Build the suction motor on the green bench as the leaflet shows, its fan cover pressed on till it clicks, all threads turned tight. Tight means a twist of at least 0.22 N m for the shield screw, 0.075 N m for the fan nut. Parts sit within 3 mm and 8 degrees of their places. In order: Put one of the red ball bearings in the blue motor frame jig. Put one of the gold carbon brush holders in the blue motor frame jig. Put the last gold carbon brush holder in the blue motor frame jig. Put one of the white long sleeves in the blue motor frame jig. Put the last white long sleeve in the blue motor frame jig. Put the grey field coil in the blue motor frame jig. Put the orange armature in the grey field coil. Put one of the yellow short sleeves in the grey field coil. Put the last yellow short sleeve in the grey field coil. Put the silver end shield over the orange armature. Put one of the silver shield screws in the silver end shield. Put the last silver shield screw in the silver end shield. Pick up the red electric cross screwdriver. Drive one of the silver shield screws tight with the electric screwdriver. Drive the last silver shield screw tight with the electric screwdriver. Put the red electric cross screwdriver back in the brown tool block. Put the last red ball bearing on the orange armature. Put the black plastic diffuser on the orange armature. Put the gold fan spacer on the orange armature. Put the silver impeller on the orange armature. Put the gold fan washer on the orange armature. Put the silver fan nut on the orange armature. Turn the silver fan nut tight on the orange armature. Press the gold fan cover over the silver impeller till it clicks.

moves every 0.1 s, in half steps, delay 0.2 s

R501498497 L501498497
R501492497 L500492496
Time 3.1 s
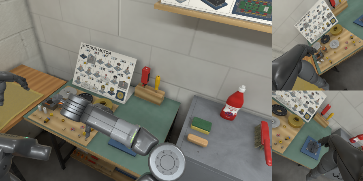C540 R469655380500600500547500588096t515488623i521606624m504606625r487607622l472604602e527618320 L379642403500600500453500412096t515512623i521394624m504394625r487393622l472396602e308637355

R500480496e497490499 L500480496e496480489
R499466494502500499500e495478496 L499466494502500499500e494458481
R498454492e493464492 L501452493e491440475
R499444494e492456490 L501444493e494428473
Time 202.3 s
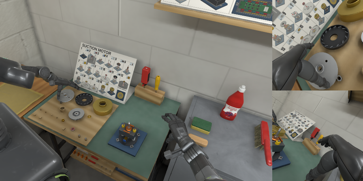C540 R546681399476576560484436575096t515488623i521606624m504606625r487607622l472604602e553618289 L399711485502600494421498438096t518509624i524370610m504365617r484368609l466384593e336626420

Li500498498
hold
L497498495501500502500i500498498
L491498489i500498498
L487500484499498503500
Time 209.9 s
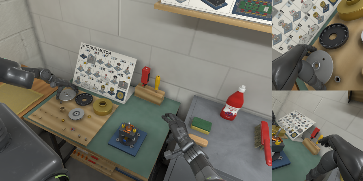C540 R546681399476576560484436575096t515488623i521606624m504606625r487607622l472604602e553618289 L400714484502600495422498437096t506513621i523387621m504378623r486389621l470393601e336627421

Lt502504499
L499502498498500501500m500504501
L500502500500500500500t500504498i499501500l499498499
L498502501503500496500t500503498i499499499
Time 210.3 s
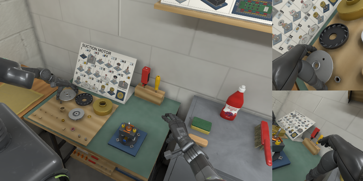C540 R546681399476576560484436575096t515488623i521606624m504606625r487607622l472604602e553618289 L400713484502600495422498438096t510516621i523389622m504379623r486389621l471395602e336627421

L498500501504500495500t500503498
L498498501503500496500t500502499i500502501l500498499
Lm500503501
Lt500499501
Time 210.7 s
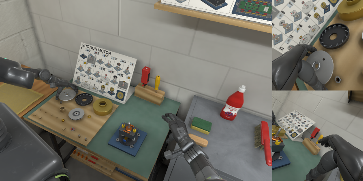C540 R546681399476576560484436575096t515488623i521606624m504606625r487607622l472604602e553618289 L399714485504600497422501438096t510521619i522389622m504380623r486390621l470393601e336627420

L502498499t500500501
Lt500501500
Lt502497501i499503501m500500499r502504501
Lt503488505m500499499r501507502
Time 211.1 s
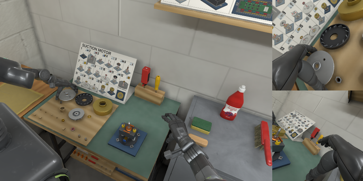C540 R546681399476576560484436575096t515488623i521606624m504606625r487607622l472604602e553618289 L400714485505600497422502438096t510521619i522391623m504383624r486390621l471393600e336627420

Lt503491503m500505501
Lt502492503i500506502m500507502r500507502
Lt502495502m499507502r500507501
Lt501496501i500507502m499507501r500507501
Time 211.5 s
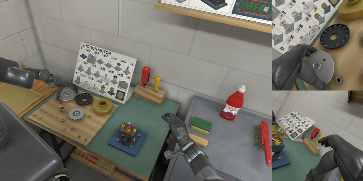C540 R546681399476576560484436575096t515488623i521606624m504606625r487607622l472604602e553618289 L400714485505600497422502438096t512516621i521392623m504384624r487395622l471393600e336627420

Lm498507502r500507501
Lt499494502i500504502m498507502r501507501
Lm499507501r501507501
Lt498494502
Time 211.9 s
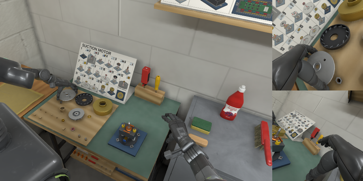C540 R546681399476576560484436575096t515488623i521606624m504606625r487607622l472604602e553618289 L400714485505600498422502438096t514517621i522395624m503388625r486400623l471393600e336627420

hold
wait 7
Lt497489503m500504501
Lt496488503m500505501
Lt497488503
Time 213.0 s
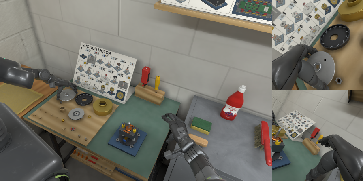C540 R546681399476576560484436575096t515488623i521606624m504606625r487607622l472604602e553618289 L400713485505600498422503438096t514518621i522395624m502392625r486401623l471393600e336627420

Lm499506501r501506501
Lt499491503i499505502m499505501
hold
Lm500503501
hold
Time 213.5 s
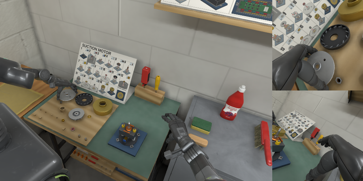C540 R546681399476576560484436575096t515488623i521606624m504606625r487607622l472604602e553618289 L400713485505600498422503438096t512516621i522393624m502393625r486400623l471393600e336627420

hold
L498502496500500500500t498493503i500502501m500501501r501504501
hold
hold
L499502498500500500500i499503501m500502500
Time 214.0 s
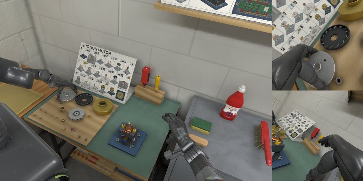C540 R546681399476576560484436575096t515488623i521606624m504606625r487607622l472604602e553618289 L400713485506600498422503438096t512518620i522394624m502394626r486401624l471393600e336627420

hold
Lt500493503r500503500
hold
Lt505504499i501499499m500496499r500496499
hold
